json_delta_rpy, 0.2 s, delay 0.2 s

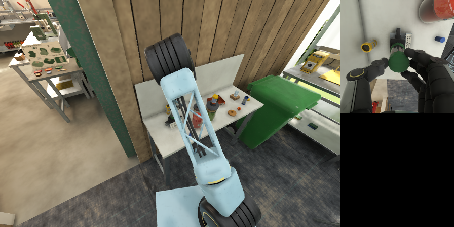R 767 63 183, -2 -2 -100, -93 -36 2, 48, tips 0 -32 176, 30 25 177, 0 39 179, -30 21 176. Camera 20 192 876, 69 -10 -72, -14 -99 0

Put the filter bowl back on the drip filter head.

{"arm": {"position": {"x": -0.5, "y": 0.0, "z": 0.0}, "rotation": {"roll": 0.0, "pitch": 0.0, "yaw": -0.3}, "grip": 0.34, "thumb": {"thumb_x": 0.0, "thumb_y": -1.9, "thumb_z": 0.4}, "index": {"index_x": 0.0, "index_y": 1.3, "index_z": 0.2}, "middle": {"middle_x": 0.0, "middle_y": 0.9, "middle_z": 0.3}, "ring": {"ring_x": 0.0, "ring_y": 1.7, "ring_z": 0.1}}}
